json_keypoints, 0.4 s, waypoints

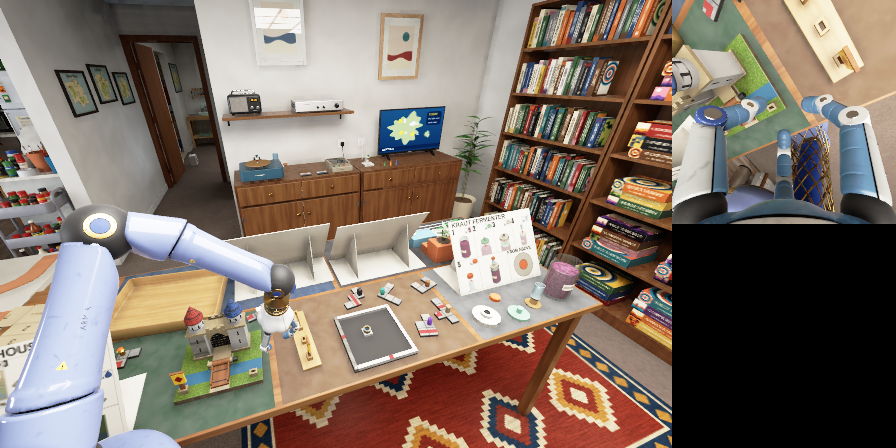R 369 -281 158, 26 12 -96, -87 -41 -29, 46, tips 0 -31 147, 27 16 146, -27 16 146. Base. Camera -207 -302 801, 85 -24 -47, -29 -96 -2
{"arm": {"points": [337.7, -296.1, 272.8, 397.8, -267.8, 167.6, 340.9, -294.6, 148.4], "thumb": [0.0, -30.6, 146.5], "index": [26.6, 15.7, 146.4], "middle": [-26.8, 15.6, 146.2]}, "base": [0.0, 0.0, 0.000]}

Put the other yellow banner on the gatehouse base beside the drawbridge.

{"arm": {"points": [330.7, -371.5, 246.5, 401.7, -365.7, 144.3, 339.4, -371.1, 122.3], "thumb": [0.0, -30.9, 146.6], "index": [26.8, 16.0, 146.4], "middle": [-27.2, 15.7, 146.3]}}
